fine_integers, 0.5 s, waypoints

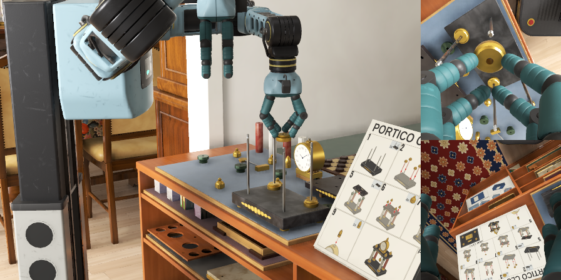R 268 -232 424, 0 0 -100, 0 100 0, 112, tips 19 -66 131, 19 66 131, -19 66 131, -19 -66 131. L 410 71 230, 0 0 -100, -100 0 0, 21, tips 18 18 131, 19 -20 131, -19 -8 128, -19 9 128. Base. Camera 276 -1463 603, -2 97 -25, 100 1 -2
26846,-23194,42383,-4,-31396,1,11170,1858,-6587,13115,1857,6574,13120,-1857,6573,13120,-1857,-6572,13121,40978,7121,23023,-22191,22230,49,2133,1827,1755,13132,1857,-1997,13136,-1857,-791,12820,-1857,879,12848,0,0,0

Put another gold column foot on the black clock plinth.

26866,-23208,42376,-5,-31395,-4,11170,1858,-6583,13116,1857,6567,13123,-1857,6567,13123,-1857,-6567,13123,40941,5815,22666,-22199,22231,38,639,1828,946,12872,1857,-694,12734,-1857,-608,12740,-1857,703,12763,-9,-10,-2
